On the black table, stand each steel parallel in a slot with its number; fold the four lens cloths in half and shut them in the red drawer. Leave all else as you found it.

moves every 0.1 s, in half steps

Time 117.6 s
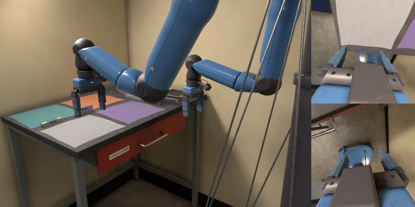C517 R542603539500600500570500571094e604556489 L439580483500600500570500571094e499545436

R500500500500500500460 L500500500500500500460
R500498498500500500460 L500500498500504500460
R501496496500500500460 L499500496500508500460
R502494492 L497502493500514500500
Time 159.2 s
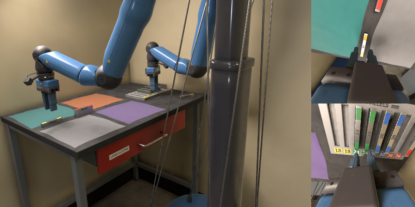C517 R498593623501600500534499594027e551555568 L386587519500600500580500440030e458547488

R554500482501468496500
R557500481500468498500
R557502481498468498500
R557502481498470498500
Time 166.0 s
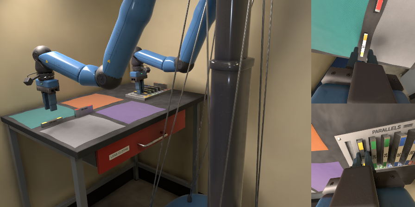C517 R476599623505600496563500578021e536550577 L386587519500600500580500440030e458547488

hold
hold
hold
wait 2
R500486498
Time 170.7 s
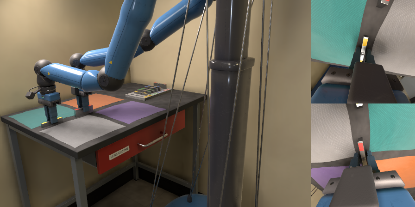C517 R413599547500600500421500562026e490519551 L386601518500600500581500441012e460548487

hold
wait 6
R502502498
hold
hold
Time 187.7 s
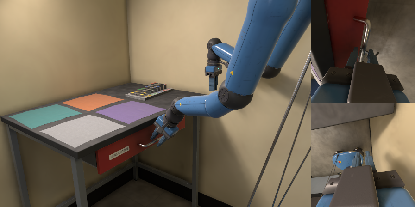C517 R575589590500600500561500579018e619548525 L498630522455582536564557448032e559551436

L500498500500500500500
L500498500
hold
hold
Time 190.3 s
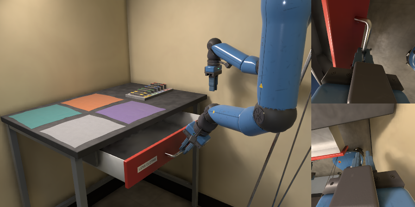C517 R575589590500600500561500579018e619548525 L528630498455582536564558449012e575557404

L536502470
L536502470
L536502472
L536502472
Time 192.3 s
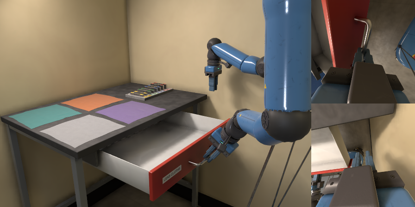C517 R575589590500600500561500579018e619548525 L549630481455582536564558449012e573554385

L512502492
hold
hold
L502502498500502498520
hold
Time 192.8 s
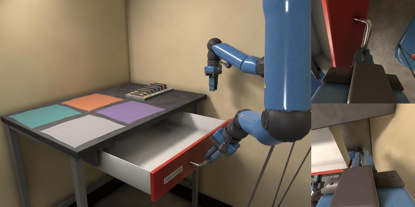C517 R575589590500600500561500579018e619548525 L550630480455582536564558449012e572553384

hold
hold
L502498500
L502498500500500500500
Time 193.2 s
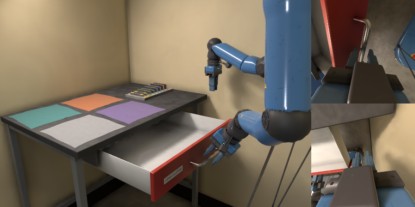C517 R575589590500600500561500579018e619548525 L551630480455582536564557449032e572553384

hold
L500500502
hold
hold
hold
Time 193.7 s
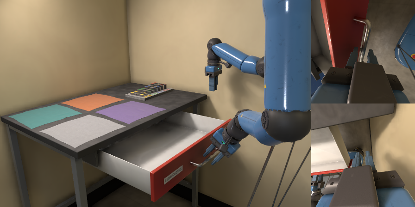C517 R575589590500600500561500579018e619548525 L550630480455582536564557449032e572553384

L507488493
R500500500500500500532 L513474488
L515466487
R498498498500498500500 L513462488
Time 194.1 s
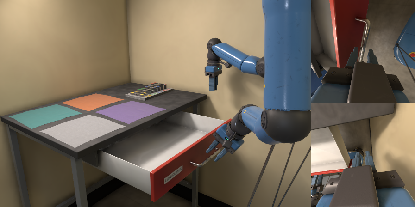C517 R575589590500600500561500579018e619548525 L553624478455582536564557449032e571552381

R487498493500488500500 L504460489498500498500
R476500489500478500500 L495456493495500495500
R470500486500472500500 L487448493495500495500
R466500485500468500500 L481444492495500495500
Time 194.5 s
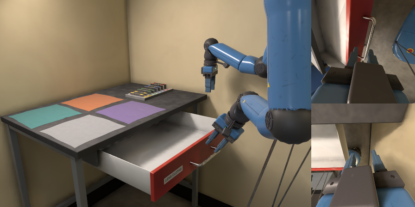C517 R570589587500600500546500589050e617548525 L552613476458584534566554447032e571551377

R465500483500466500500 L479442494495500493500
R465500481500466500500 L478444496495500493500
R463500480500466500500 L476450499495500495500
R460500478500466500500 L470456506495500495518
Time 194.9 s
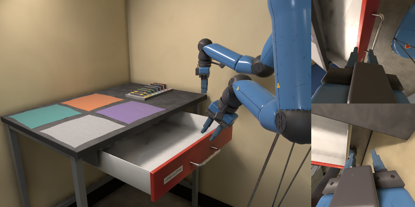C517 R561589583500600500521500598050e613547524 L546601475463588530568548445032e576551377

R456502473500466500500 L456464516493500493500
R451502468500468500500 L442472525490500490500
R448502465500468502500 L432482534490500488500
R446504463498468502500 L427490539490502488500
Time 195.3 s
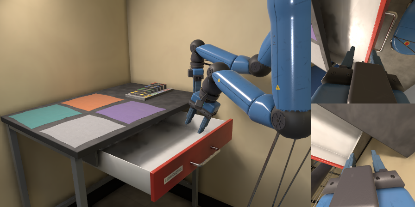C517 R550589576500600500496500600050e609546523 L533596481471593524572538442050e580555391

R446504463498470500500 L427494541490502490500
R447504461500470500500 L427496541490502490500
R447504461500468500500 L427496541490500490500
R447502461500468500500 L427494541490500490500
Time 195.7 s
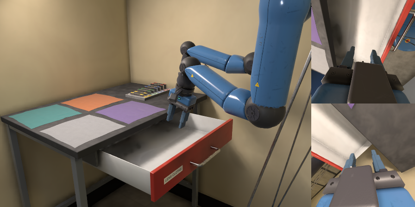C517 R538590567501600500471500596050e603544521 L516595491479596517574527438050e571557412

R447502461500470502500 L427494541490502488500
R447504461500470502500 L427494541490502488500
R447504461500470500500 L429494541490502490500
R449504461500470500500 L427492541490500490500
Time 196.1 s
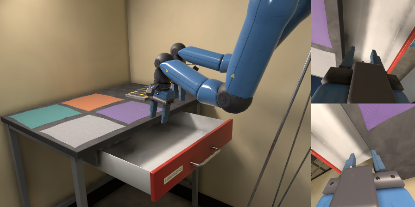C517 R526591558501600500450500586050e596541519 L500594500489599509575515435050e557553430

R448502463500470502500 L427492541490500490500
R449504461500470502500 L429494541492502490500
R450504464500470500500 L433494538492502490500
R455502469500474500500 L440494533492500490500
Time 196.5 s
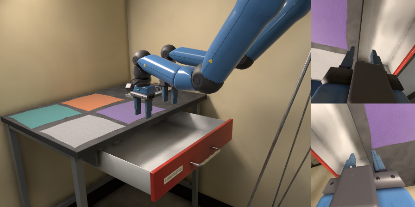C517 R514592550501600500431500572050e588536517 L484593509497600502575503434050e541542446

R466500475500482500500 L454494526495500493500
R479500482500488500500 L472496517496502497500
R491498492500494502500 L489496506
L498498502500500500500
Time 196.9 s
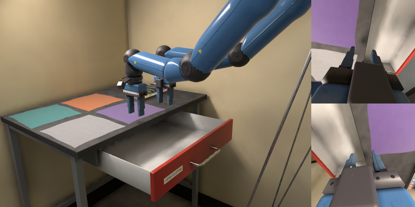C517 R510593547500600500426500567050e584534516 L479592512500600499574499433050e533534453

hold
hold
hold
hold
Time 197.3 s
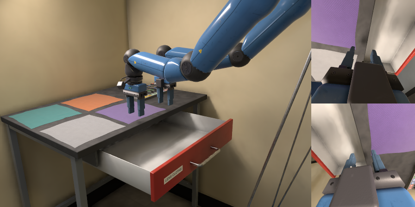C517 R510593547500600500426500567050e584534516 L479593512500600500575500433050e533534453

R500500500
R500502500 L500500500
hold
hold
hold
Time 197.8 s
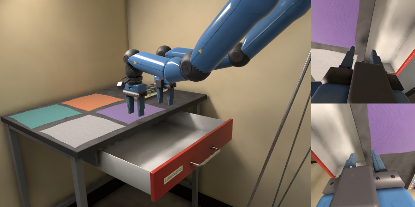C517 R510593547500600500426500567050e584534517 L479593512500600500575500433050e533534453

B501500500
B505499500
B510499500
L500502502 B515499499
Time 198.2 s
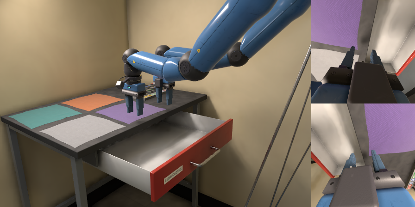C517 R509592549500600500426500567050e583534518 L477592514500600500575500433050e531534455

B519498499
B523498499
R500500502 B526498499
B528497499
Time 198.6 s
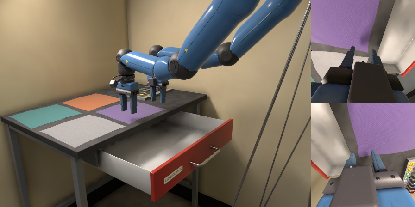C517 R501593557500600500426500567050e576534525 L469593522500600500574500433050e524534462

B529497499
B530497499
B529497499
B528497499
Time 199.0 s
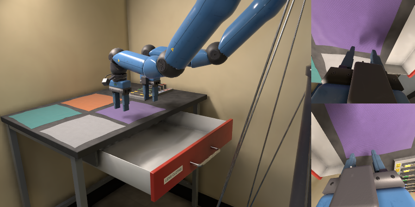C517 R492593567500600500426500567050e566534534 L460593532500600499574499433050e514534471

B525498499
B522498499
B517499500
B513499500
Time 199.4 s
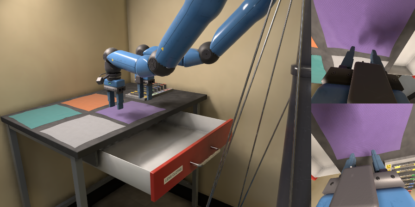C517 R485593573500600500426500567050e559534541 L453593538500600499574499433050e507534478

B508499500
hold
hold
hold
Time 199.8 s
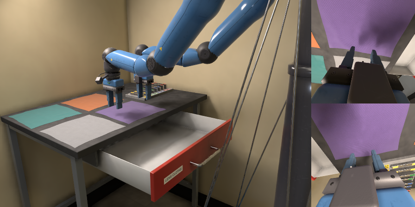C517 R484593574500600500426500568050e558534543 L452593539500600500574500433050e506534480

hold
hold
hold
R500512502 L500512502
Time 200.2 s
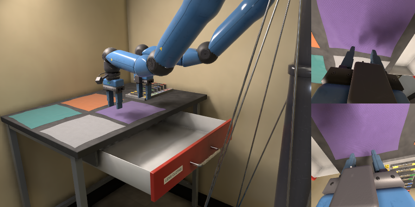C517 R484593574500600500426500568050e558534543 L452593539500600500574500433050e506534480

R500524502 L500524502
R499532504 L499532504
R499532504 L499532504
R500524502 L499524504
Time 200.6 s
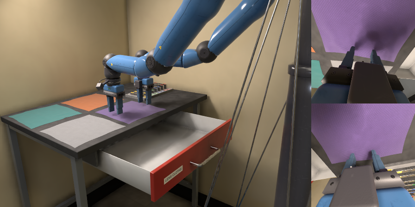C517 R484600575500600500426500568050e557533543 L452600540500600499574499433050e505533481

R498514502 L498516502
R500510500 L500510500
R500508500 L500508500
R500510498 L500508500
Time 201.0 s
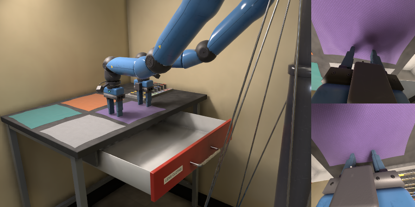C517 R484603575500600500426500568050e557532544 L452603540500600499574499433050e505532481

R500508500 L500508500
R500506500
hold
hold
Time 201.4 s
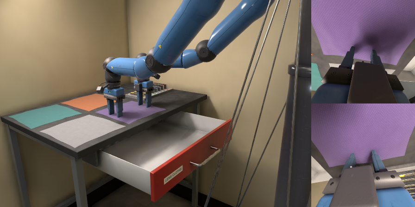C517 R484603575500600500426500568050e556532544 L452603540500600500574500433050e505532482

R502504500500500500490 L500504500500500500490
R502504500500500500490 L500504500500500500490
R500504500500500500490 L500504500500500500490
hold
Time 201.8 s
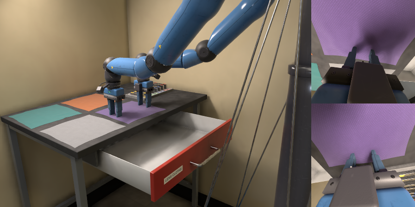C517 R484603575500600500426500568042e556532544 L452603540500600500574500433040e505532482

L500504500500500500503
R500504500500500500504
R502504500500500500496 L500504500500500500490
R502504500500500500490 L500504498500500500490
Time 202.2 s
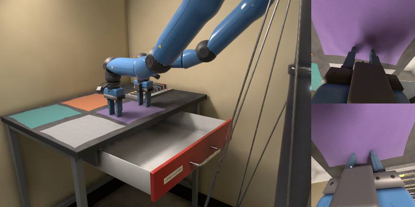C517 R484603575500600500426500568044e556532544 L452603540500600500574500433043e505532482

R502504500500500500490 L502504498500500500490
hold
R500504500500500500503 L500504500500500498495
L498504502500500500504
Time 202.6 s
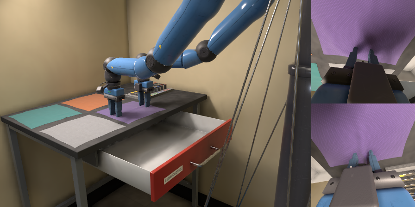C517 R484603575500600500426500568034e556532544 L452603540500600500574500433037e505532481

L500504500500500500500
L500504500
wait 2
R502504500500500500490 L500504500500500500490
R502504500500500500490 L500504500500500500490
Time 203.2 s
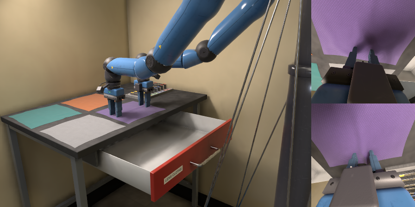C517 R484603575500600500426499568037e557532544 L452603540500600500574500433037e505532481

R502504500498500500490 L500504500500500500490
L500504500500500500494
L500504500500500500504
R500504498500500498504
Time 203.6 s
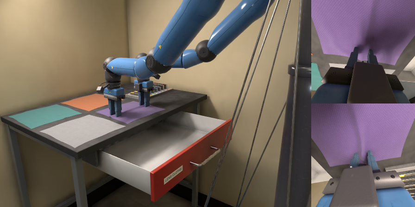C517 R484603575500600500426500568031e556532544 L452603540500600500574500433031e505532481

R502504498500500498496 L500504500500500500490
R502504500500500500490 L500504500500500500490
R500504500500500500490 L500504500500500498490
hold
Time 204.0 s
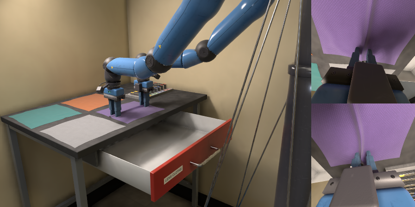C517 R484603575500600500426500568021e556532544 L452603540500600500574500433021e504532482

R500504500500500500504 L500504500500500500500
L500504500500500500503
R502504498
hold
hold
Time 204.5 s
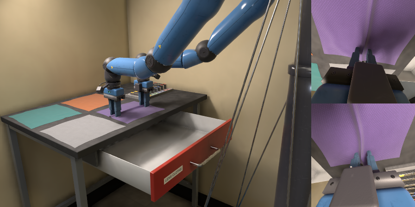C517 R484603575500600500426500568025e556532544 L452603540500600500574500433024e504532482

R502504498498500500490 L500504498500500500490
R502504498498500500490 L500504498500500500490
R502504498500500498490 L500504498500500500490
hold
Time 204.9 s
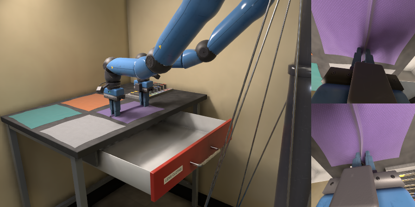C517 R484603575500600500426500568016e556532544 L452603540500600500574500433014e505532481

R500504500500500500500 L500504500500500500504
R500504500500500500503
hold
hold
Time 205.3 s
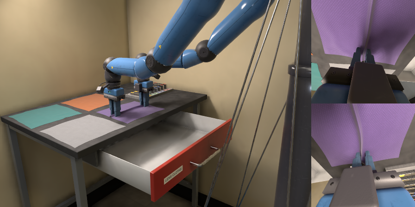C517 R484603575500600500426500568018e556532544 L452603540500600500574500433018e505532481

R500504500500500500494 L500504500500500500491
R502504500498500500491 L500504498500500500491
R502504498498500500491 L502504498500500498491
R502504498500500500491
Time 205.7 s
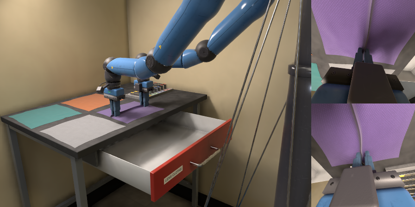C517 R484603575500600500426500568009e556532544 L452603540500600500574500433009e505532481

R500504500500500500497 L500504502500500500503
R500504500500500500503
L500504500
hold
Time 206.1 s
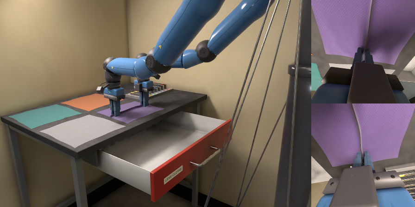C517 R484603575499600500426499568012e557532544 L452603540500600500574500433012e505532481

hold
R502504500500500498494 L500504500500500500494
R502504500500500498494 L500504500500500500494
R502504500498500500494 L500504500500500500494
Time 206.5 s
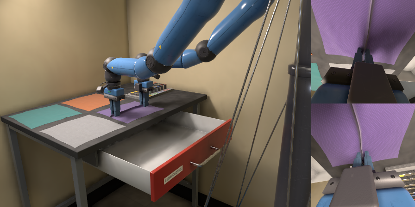C517 R484603575500600500426500568011e556532544 L452603540500600500574500433012e505532481

hold
R502504500500500500500
R500504500500500500505 L500504500500500500505
hold
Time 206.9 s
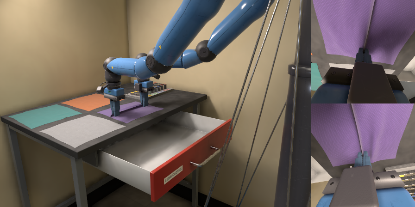C517 R484603575500600500426500567005e556532544 L452603540500600500574500433005e505532481

hold
R502504500500500500495 L500504500500500498495
hold
L500504500500500500500
hold
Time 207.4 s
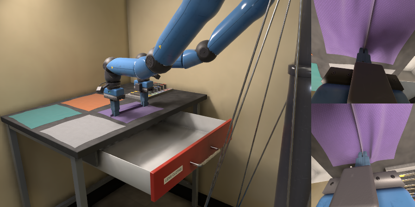C517 R484603575499600500426500567002e557532544 L452603540500600500574500433002e505532481

hold
hold
R500494500 L500494500
R500482500502500500500 L500482500
R500472500 L498472500502500502500
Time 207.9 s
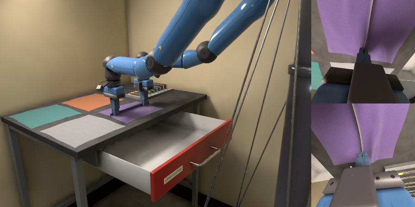C517 R484601575499600501426499567002e557533543 L452601540500600500574500433002e505533481

R502466500502500502500 L500466500
R502466500502500502500 L500464498502500502500
R502466498502500500500 L500466498504500503500
R500466500502500500500 L500468500
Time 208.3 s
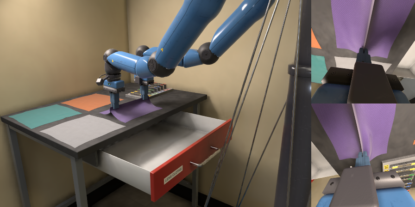C517 R484593575498600502426497567002e559534542 L452593540498600503574503433002e507535479

R500466500502500502500 L500466500502500502500
R502466500504500503500 L500466498
R502468498504500503500 L502466498502500502500
R503468496505500505500 L502466498505500507500
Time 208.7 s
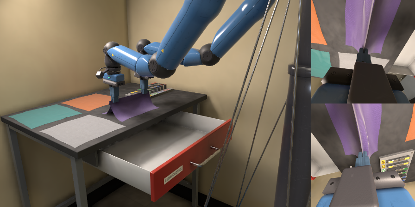C517 R484586575495600504426494567002e560536542 L452585540495600504574506433002e507536478

R504466499507500507500 L503466496508500510500
R504466499508500510500 L503466496508500510500
R503466496510500510500 L503468496508500510500
R505468497511500508500 L505468497508500510500
